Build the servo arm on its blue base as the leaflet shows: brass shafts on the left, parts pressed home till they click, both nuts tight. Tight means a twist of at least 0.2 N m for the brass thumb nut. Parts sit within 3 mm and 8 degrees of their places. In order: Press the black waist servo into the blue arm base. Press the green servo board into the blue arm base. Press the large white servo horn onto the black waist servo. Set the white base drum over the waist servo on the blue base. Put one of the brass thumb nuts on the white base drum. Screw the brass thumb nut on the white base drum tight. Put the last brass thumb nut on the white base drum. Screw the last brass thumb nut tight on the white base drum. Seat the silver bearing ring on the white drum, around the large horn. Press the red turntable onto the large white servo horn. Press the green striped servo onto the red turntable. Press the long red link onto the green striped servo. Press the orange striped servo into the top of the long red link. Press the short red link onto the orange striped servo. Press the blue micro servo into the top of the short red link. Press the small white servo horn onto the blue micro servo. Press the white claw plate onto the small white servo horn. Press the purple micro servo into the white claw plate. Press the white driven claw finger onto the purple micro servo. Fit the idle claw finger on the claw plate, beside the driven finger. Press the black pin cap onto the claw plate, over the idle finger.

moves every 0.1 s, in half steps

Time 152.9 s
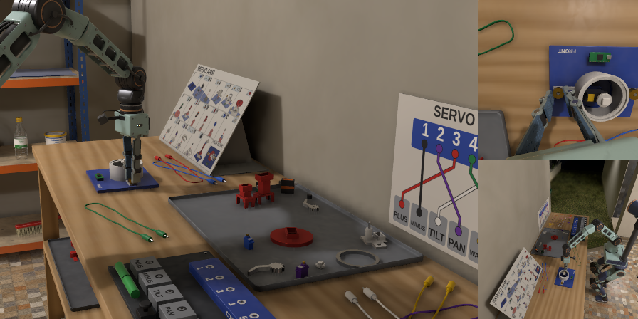C515 R425623677500600501445499584025e386509611

R498500497497598499500
R498500497497596499500
R499500498497580499500
R499500498497562499500
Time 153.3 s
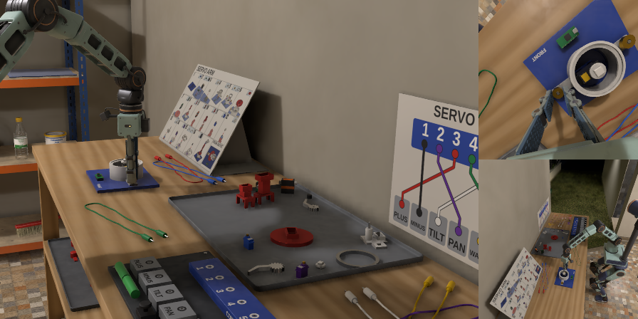C515 R425623677500600501506499600025e381509614

R499500498497554499500
R499500498497552499500
R499500498497554499500
R499500498497552499500
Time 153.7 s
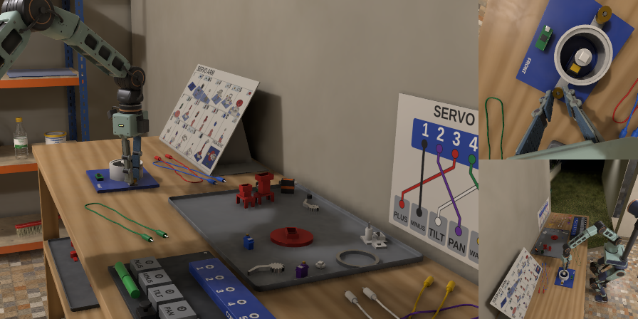C515 R425623677500600501545499589025e378509616

R499500498497552499500
R500500500498554501500
R500500500498554501500
R500500500498552501500
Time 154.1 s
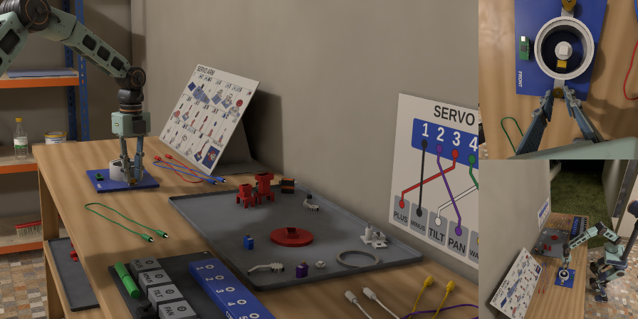C515 R425623677500600500575500566025e376510618

R500500500499540498500
R500500500500526500500
R500498500500520500500
R500498500500520500500
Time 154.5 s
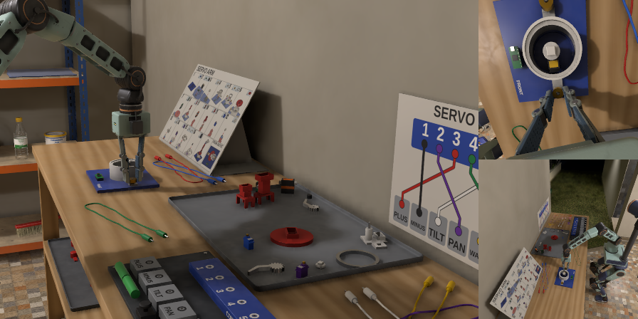C515 R425623677500600500587500550024e374511620

R500498500500518500500
R500498500500518500500
R500500500500496500500
R500500500500488500500
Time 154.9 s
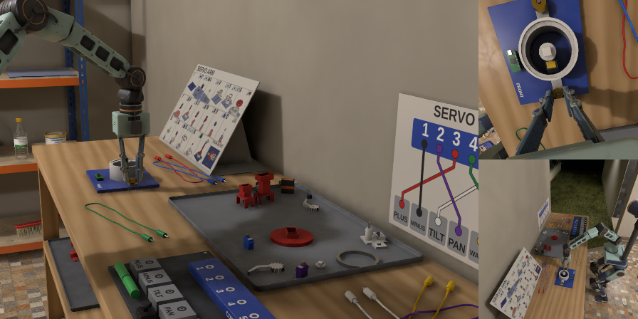C515 R425623677500600500589500546024e374511620

hold
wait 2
R500500500500502500500
R500500500500508500500
hold
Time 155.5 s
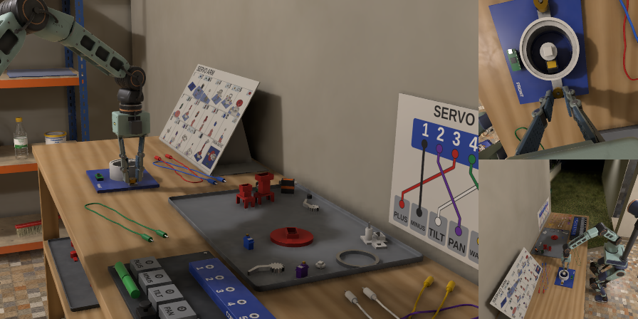C515 R425623677500600500589500546024e374511620

hold
hold
R500500500500502500510
R500500500500502500509
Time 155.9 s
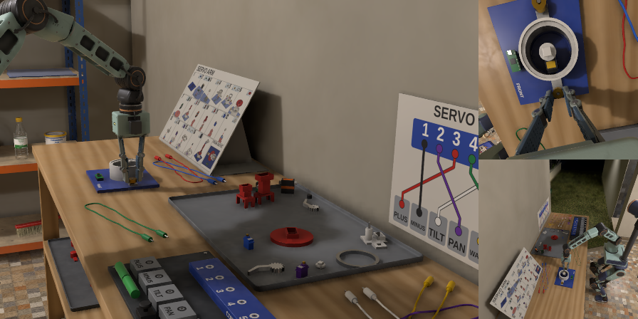C515 R425623677500600500590500545027e374511620

hold
hold
R503488498
R506468494
